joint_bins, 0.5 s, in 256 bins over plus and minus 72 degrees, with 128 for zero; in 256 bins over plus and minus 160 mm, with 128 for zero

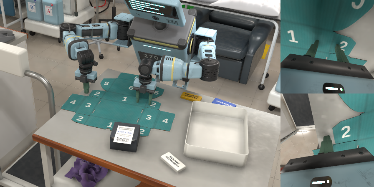R joints 131 54 -95 106 -87 88 -133, 515 -280 12, 1 0 -100, -8 100 0, 0. L joints 131 20 -94 101 -85 87 -95, 483 41 15, 1 0 -100, -8 100 0, 55. Torso joints 287. Base. Camera 2007 538 1114, -79 -27 -55, -35 94 5

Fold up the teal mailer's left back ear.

129 126 130 129 130 130 132 0 128 128 128 129 128 128 128 128 128 128 128 128
